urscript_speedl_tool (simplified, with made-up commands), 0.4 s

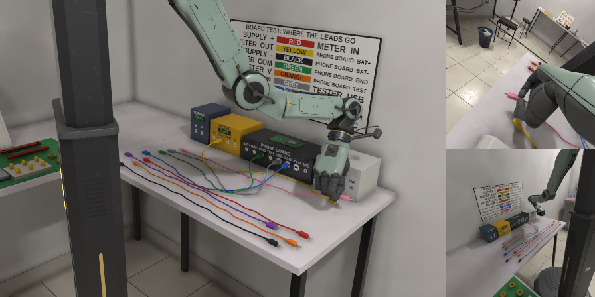R 343 601 1122, 12 99 -2, -59 6 -80, 0, tips 22 44 128, 25 63 131, 8 52 81, -13 50 72. Base. Camera 643, 1 38 93, 100 -3 0

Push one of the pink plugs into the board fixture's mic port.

speedl(in_tool([-0.081, -0.023, -0.083, 0.07, 0.07, -0.81]), a=5)
rq_move(255)
set_thumb([0.000, 0.000, 0.000])
set_index([0.000, 0.000, 0.000])
set_middle([0.000, 0.000, 0.000])
set_ring([0.000, 0.000, 0.003])
set_base([0.000, 0.000, 0.000])
